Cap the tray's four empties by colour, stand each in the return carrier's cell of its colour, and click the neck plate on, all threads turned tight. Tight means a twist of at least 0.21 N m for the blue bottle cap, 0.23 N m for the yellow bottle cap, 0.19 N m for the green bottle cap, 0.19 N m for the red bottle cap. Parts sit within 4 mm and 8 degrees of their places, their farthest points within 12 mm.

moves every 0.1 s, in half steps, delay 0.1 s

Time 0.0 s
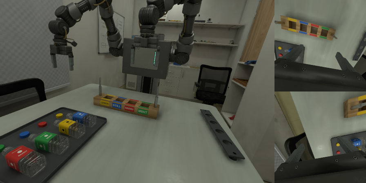C520 R396541439500600500596500471110e443436471 L512522416500600500596500471110e567426447

hold
R500494500 L500494500
R500480500e500482500 L500480500e500482500
R500464500e500464500 L500464500e500464500
R500454500e500452498 L500454502e500452498
R500460502e498456498 L502460502e500456498
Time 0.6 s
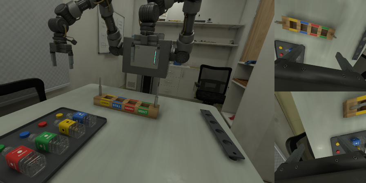C520 R396537439500600500596500470110e443433472 L511518415500600500596500471110e568423447

R500472500e500470498 L500474500e500470498
R500490500
hold
hold
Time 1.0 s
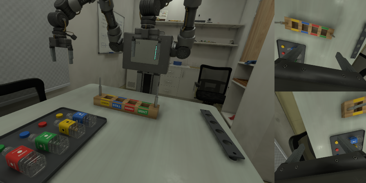C520 R396531439500600500596500471110e443427471 L512512416500600500596500471110e567417447

hold
L502498502
B501500500
B510500500
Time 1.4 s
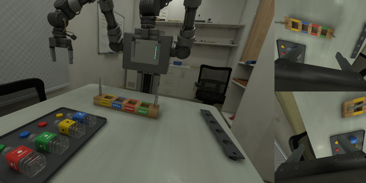C520 R396531439500600500596500470110e443427471 L512512416500600500596500471110e567417447

B523500500
B533500500
B532500500
B520500500
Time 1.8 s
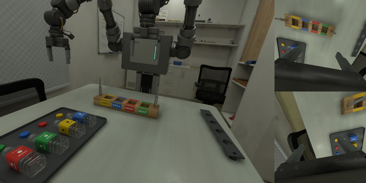C520 R393531432500600499596500470110e441427464 L510512409500600500596500471110e565417439

hold
hold
hold
hold
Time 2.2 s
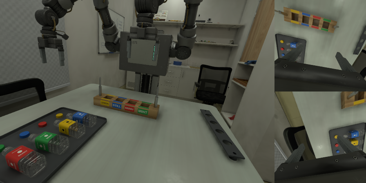C520 R391532426500600500596500471110e440427459 L508513402500600501596500471110e564417435

hold
hold
hold
hold
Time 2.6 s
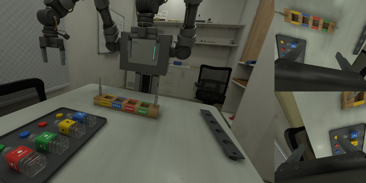C520 R392532426500600500596500471110e439427459 L508513402500600501596500471110e564417435

hold
hold
R482500496506492502460e504512484 L500502496500496500460
R462494498512484506460e508526468 L502502496500488500460e508506486
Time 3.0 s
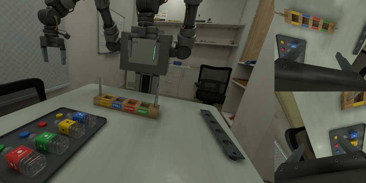C520 R392531427500600500596500470110e439427459 L508512404500600500596500471110e564417435

R434484500524470512460 L504502498500476500460e514512474
R410474497532458518460 L506504496500466500460e518520464
R386466497544448520460 L508506494500452500471
R370460497552446520465 L510508490500440500500
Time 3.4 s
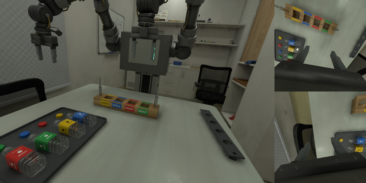C520 R380528427492599513599510489063e439433452 L509513403500600500599500484064e566419431

R364454499560446522500 L512508490500428500500
R364448497564448524500 L514510490500420500500e522524462
R368438493570452530500 L516510490500416500500e526530454
R370428487576456536500 L518510488500414500500
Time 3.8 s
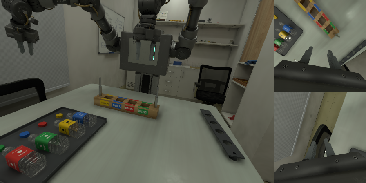C520 R355520427469586541593519530028e434450440 L511514401500600500595500530050e569422425

R384418475580458544500 L516510486500414500500
R402410463582462549500 L516510488500414500500
R428400448582466555500 L514510490500414500500
R454394434582468559500 L516510490500414500500
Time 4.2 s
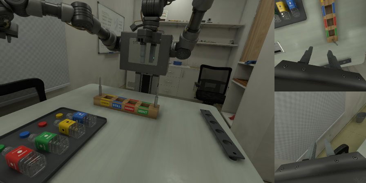C520 R332505422436545563575517564028e429475431 L514516398500600500563500577050e573427418

R484394420580472562500 L516510490500412500500e514514484
R507396412578476564500 L516510488500414500500e516512486
R523398410576480568500 L516508488500414500500e516514486
R533400412574482570500 L516508490500414500500e516516484
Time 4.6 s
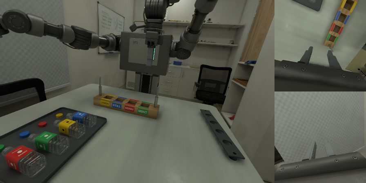C520 R327485408420482557557503582028e428499428 L517519396500600500510500600050e576430415

R543404410572486574500 L516510490500412500500e516516484
R553408410570488576500 L516510490500412500500
R563412412565490580500 L514510490500414500500
R573420416563490582500 L514510490500414500500
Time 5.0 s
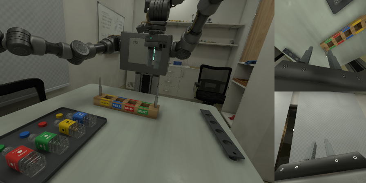C520 R335466391438426527552488585028e419517433 L520520394499600500452500588050e580433412

R583440421561490584500 L516510488500414500500
R591466423563488586500 L516510488500412500500e512514488
R596502431563486586500 L516510488500414500500
R600534443563486584500 L516508490500414500500
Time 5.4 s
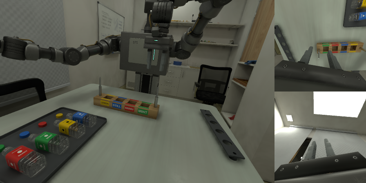C520 R350455375486402488555483582028e403522443 L523523392499600500412499547050e583437409

R606566459561486584500 L516510490500412498500e510508494
R610584473561484584500 L516510490500412498500e508506496
R610600489561484582500 L516510488500414500500e510508494
R610610503561484582500 L516510488500414500500
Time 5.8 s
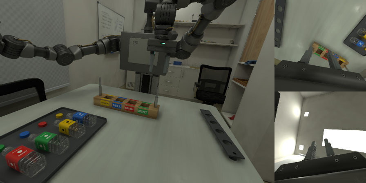C520 R370465366540422452558481579028e386522459 L526524390500600500400500491050e585439407

R608616515559486580500 L518510488500414500500
R604616523558486578500 L518510488498412500500
R598618531554488576500 L516510488498412500500
R594618537550488574500 L516510490500414500500e512514492
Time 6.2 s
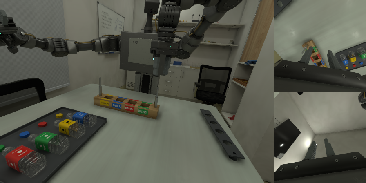C520 R390487367573475437561482577028e372511475 L529527387500600500422500437050e588442405

R590620543547486576500 L516510488500412500500e510506498
R586616545543482578500 L516510488500414500500e508496504
R580614549541480582500 L516510488500414500500e508500502
R576614550541476586500e540392450 L518510488500414500500e512508496
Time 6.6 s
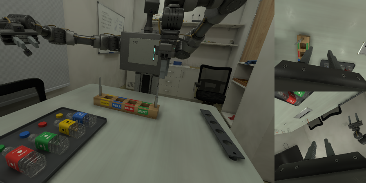C520 R407511374577532444561488578028e369493479 L532528385500600500470500405050e590444404

R568612554543472588500e560396432 L518510488500414500500e514514492
R560606558541470588500e579402417 L516510488500416500500
R552600562541466590500 L514510490500420500500
R544592564537464588500e617422401 L512508492500430500500e510506498
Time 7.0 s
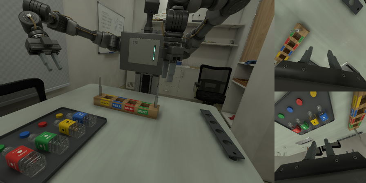C520 R421532385550582472550499586028e379474468 L536530383500600500528500404050e592446403

R542590562531466580500e615448405 L510506494500442500500e504494504
R542594560526472564500e599484417 L508504494500456500500e502492506
R548604546e554530440 L506502496500470500500
R550614532504498508500e518560460 L502502498500480500500
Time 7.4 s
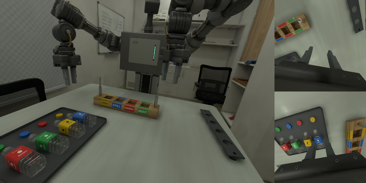C520 R429550397503600498530501595028e399464451 L538532381500600500564500423050e593446403

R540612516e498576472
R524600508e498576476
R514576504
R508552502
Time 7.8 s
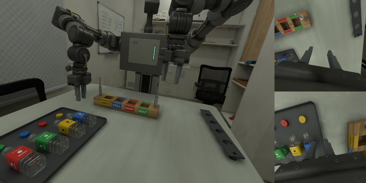C520 R436571401499600500529500596028e401477444 L538532381500600501570500429050e594446403

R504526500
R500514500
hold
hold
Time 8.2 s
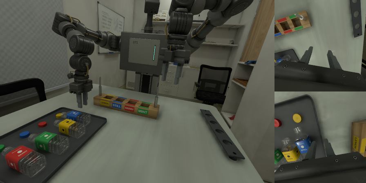C520 R438579401500600499529501596028e401482442 L538532381500600500570500429050e594446403

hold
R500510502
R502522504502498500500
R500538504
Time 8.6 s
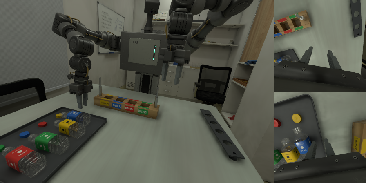C520 R438580401500600500529500596028e401483442 L538532381500600500570500429050e594446403

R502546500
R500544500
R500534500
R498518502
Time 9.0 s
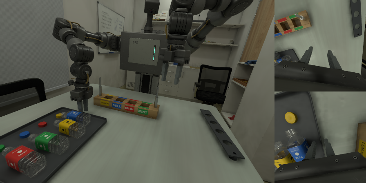C520 R438588402500600501528499596028e402488441 L538532381500600501570500429050e594446403

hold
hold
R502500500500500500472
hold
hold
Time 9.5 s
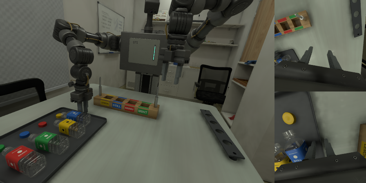C520 R438590402500600500528500596028e402490441 L538532381500600500570500429050e594446403

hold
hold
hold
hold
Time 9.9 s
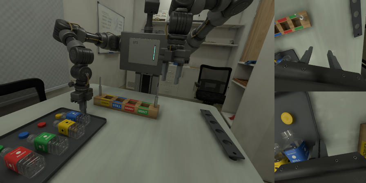C520 R438590402500600500529500596003e402490441 L538532381500600500570500429050e594446403

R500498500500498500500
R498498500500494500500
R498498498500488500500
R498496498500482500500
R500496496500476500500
